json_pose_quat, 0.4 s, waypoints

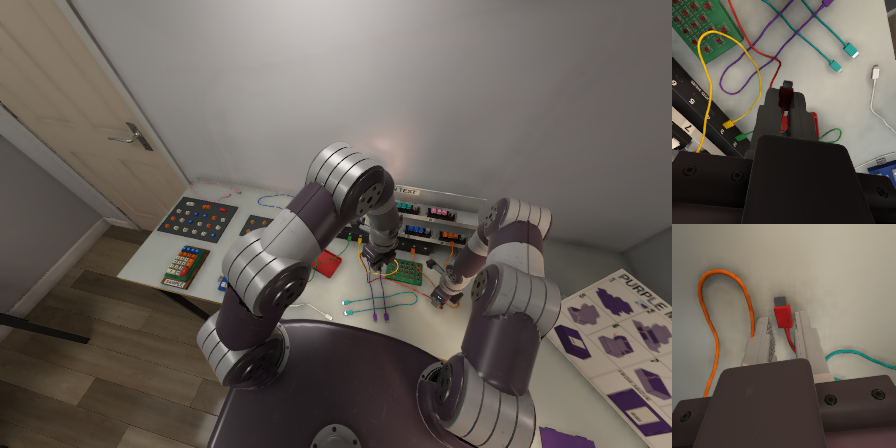R 384 -276 26, -5 -4 -100, -79 61 2, 22. L 384 -31 204, -2 -3 -100, -76 64 -1, 11. Base. Camera 15 14 905, 57 13 -81, 22 -98 0
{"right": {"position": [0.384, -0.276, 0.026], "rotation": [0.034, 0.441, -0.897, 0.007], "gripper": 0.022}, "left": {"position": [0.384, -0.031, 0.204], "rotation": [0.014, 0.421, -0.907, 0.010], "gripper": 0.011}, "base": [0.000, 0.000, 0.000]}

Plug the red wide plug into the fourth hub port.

{"right": {"position": [0.383, -0.277, 0.013], "rotation": [0.031, 0.442, -0.897, 0.006]}, "left": {"position": [0.384, -0.030, 0.204], "gripper": 0.000}}
